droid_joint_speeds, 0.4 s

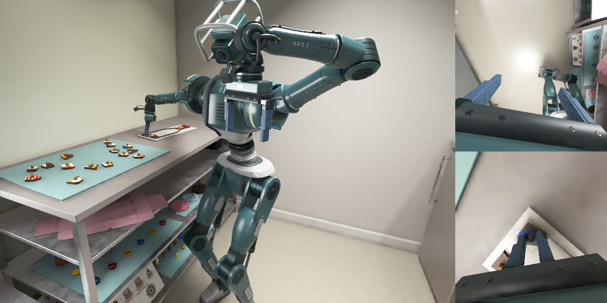R joints 103 123 -108 62 -85 71 -40, 73 -778 897, 19 -7 -98, -36 -93 0, 22. L joints 9 120 11 115 126 -95 27, 318 375 1180, 0 0 -100, 0 -100 0, 110. Torso joints 416. Base. Camera 755 809 1335, -62 -71 -32, -76 65 3

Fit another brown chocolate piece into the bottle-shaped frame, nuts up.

[-0.11, 0.00, 0.16, 0.06, 0.00, 0.08, 0.05, 0.80, 0.00, 0.00, 0.00, 0.00, 0.00, 0.00, 0.00, 0.00, 0.000, 0.000, 0.000, 0.000]
